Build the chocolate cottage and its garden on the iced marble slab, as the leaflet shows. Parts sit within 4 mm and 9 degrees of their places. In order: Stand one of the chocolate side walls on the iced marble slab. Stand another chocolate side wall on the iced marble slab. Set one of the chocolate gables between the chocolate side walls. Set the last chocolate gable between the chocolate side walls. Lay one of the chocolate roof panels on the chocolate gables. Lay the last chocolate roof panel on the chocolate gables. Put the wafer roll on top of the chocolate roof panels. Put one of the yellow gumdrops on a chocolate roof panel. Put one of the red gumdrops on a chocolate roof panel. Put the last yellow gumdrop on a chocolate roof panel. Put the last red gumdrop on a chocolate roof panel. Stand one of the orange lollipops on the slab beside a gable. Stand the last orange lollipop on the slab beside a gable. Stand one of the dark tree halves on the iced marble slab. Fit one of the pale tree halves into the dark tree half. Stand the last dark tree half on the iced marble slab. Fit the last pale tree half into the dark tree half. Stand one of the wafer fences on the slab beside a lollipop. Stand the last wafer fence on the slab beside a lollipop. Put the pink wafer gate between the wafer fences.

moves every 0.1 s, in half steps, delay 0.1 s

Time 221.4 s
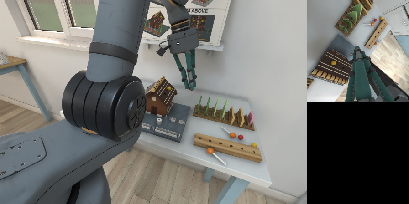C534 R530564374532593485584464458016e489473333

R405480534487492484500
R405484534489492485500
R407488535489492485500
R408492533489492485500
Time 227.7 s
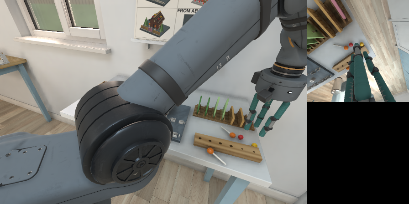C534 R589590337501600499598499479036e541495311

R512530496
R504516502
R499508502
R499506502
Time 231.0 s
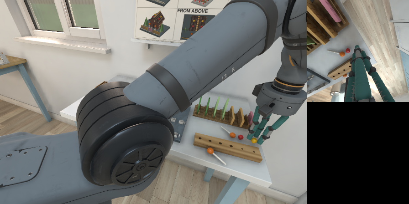C534 R590597338502600499598497480021e543499312

R426450547495500487500
R423454550492500488500e426450525
R422456552492500488500
R419458553494500489500
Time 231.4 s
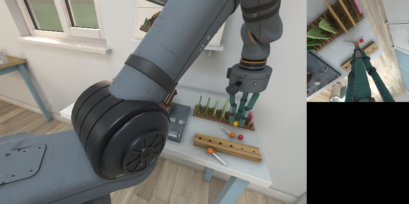C534 R573586348514599495597486480021e527484317

R418460555494500489500
R419462553492500488500
R419462553493500486500
R419462553493502486500
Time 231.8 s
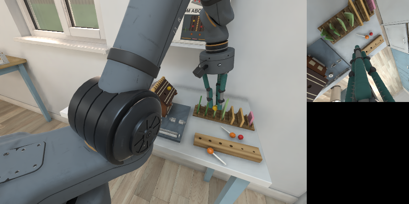C534 R556577360524597491595475481021e511477323

R419464553492502488500
R419466553494500489500
R418464555495500487500
R419466553493500486500
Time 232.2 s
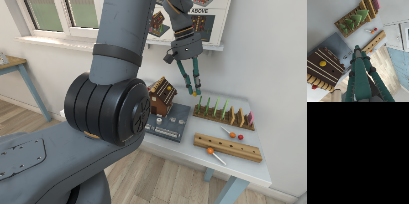C534 R538568371534593487592464482021e496474330

R418468555493500486500
R416470556493500486500
R416472556493500486500
R417476554493500486500
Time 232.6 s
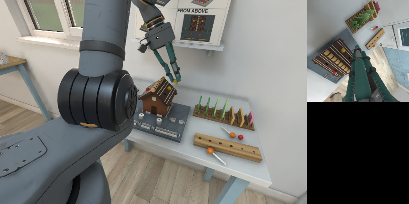C534 R519561383544588482587454484021e482475340

R418482557493500486500
R417492558493500486500
R420506557494500484500
R433536550495500485500
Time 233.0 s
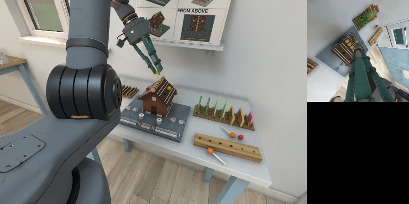C534 R501557396553582478582444486021e467480353

R456562538495500487500
R485566520495500491500
R505556504
R512534496
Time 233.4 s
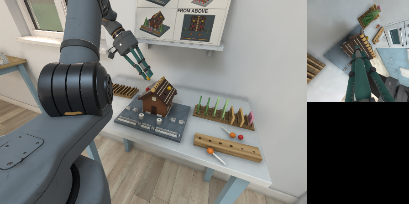C534 R493569402560576475576436488021e456491366

R509516495502498501500
R505506498
R504504500
hold
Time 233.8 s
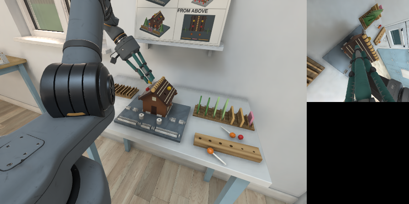C534 R494573402560576476576436488021e457492366

hold
hold
R503506499
R505510498
R505510498
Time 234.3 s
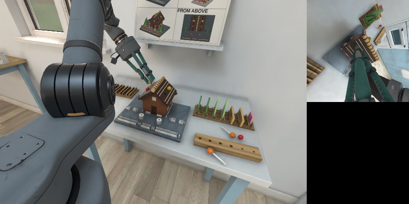C534 R495573402560576476576437488021e458492366

R505506498
R505506498
R505506498
R505506498
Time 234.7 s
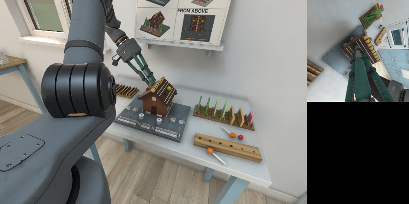C534 R496575401560576476576437488021e458493366

R505506498
hold
hold
hold
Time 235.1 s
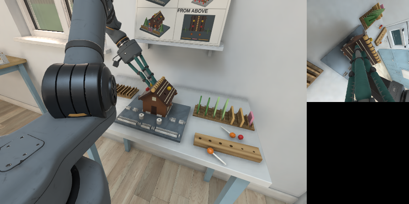C534 R496576401560577476576437488021e459493366

R503504499497500501505
hold
R503502499500502500500
hold
hold
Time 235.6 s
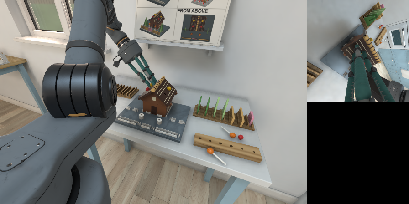C534 R497576401559577475577437488026e459493366

hold
R492490503500500500505
R484474506
R480450507506508502500
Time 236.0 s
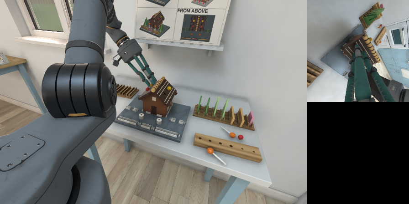C534 R496575401559577475577437488028e459493366

R487432501508516506500
R515426485512522507500
R545434465514528508500
R572460448513530510500
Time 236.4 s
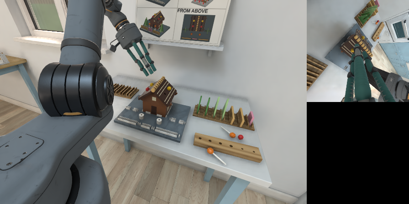C534 R498558398551582474576443470031e463485360

R583486442513528510500
R587504443513528510500e579476446
R587514443514528508500
R589522444516528509500
